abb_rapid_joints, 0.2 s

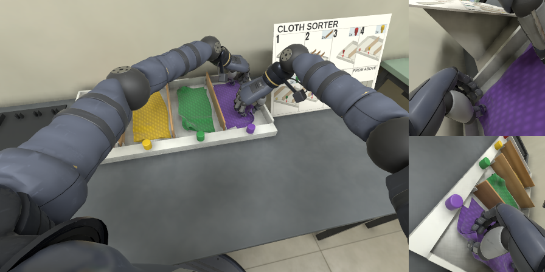R joints 81 2 -85 42 109 -74 -91, 630 42 30, 24 -1 -97, -51 85 -14, 20, tips 15 30 124, 21 65 125, 4 65 126, -12 63 121, -28 66 110. L joints 78 17 -81 37 102 -40 -55, 785 123 30, 32 4 -95, -51 85 -14, 17, tips 15 -30 124, 21 -63 125, 4 -61 125, -13 -62 122, -28 -65 110. Torso joints 593. Base. Head 20 52. Camera 121 26 511, 58 21 -79, 34 -94 0
T_ROB_R: MoveAbsJ [81.1,2.1,-84.6,41.7,108.8,-73.7,-91.2], vmax, fine, tool0;
T_ROB_R: g_MoveTo 20.3;
T_ROB_R: Set_thumb [15.2,29.8,124.3];
T_ROB_R: Set_index [20.8,64.8,125.3];
T_ROB_R: Set_middle [4.2,65.4,125.5];
T_ROB_R: Set_ring [-12.4,63.5,121.2];
T_ROB_R: Set_little [-27.5,66.3,109.7];
T_ROB_L: MoveAbsJ [77.7,16.6,-80.9,37.1,101.7,-40.4,-55.3], vmax, fine, tool0;
T_ROB_L: g_MoveTo 17.1;
T_ROB_L: Set_thumb [15.0,-30.0,124.3];
T_ROB_L: Set_index [21.0,-62.9,125.1];
T_ROB_L: Set_middle [4.1,-61.4,124.7];
T_ROB_L: Set_ring [-12.8,-62.4,122.0];
T_ROB_L: Set_little [-28.2,-64.6,109.7];
Set_torso [592.9];
Set_base [0.0,0.0,0.0];
Set_head [20.0,52.0];

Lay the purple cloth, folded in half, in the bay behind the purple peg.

T_ROB_R: g_MoveTo 23.7;
T_ROB_R: Set_thumb [15.2,27.8,124.8];
T_ROB_R: Set_index [20.6,66.0,125.3];
T_ROB_R: Set_middle [4.4,66.2,125.6];
T_ROB_R: Set_ring [-12.4,66.5,121.8];
T_ROB_R: Set_little [-27.5,67.7,109.7];
T_ROB_L: g_MoveTo 22.1;
T_ROB_L: Set_thumb [15.1,-28.6,124.7];
T_ROB_L: Set_index [20.7,-65.4,125.6];
T_ROB_L: Set_middle [4.1,-65.5,124.8];
T_ROB_L: Set_ring [-12.8,-65.4,121.4];
T_ROB_L: Set_little [-27.7,-67.2,109.7];
Set_base [0.2,0.0,0.0];
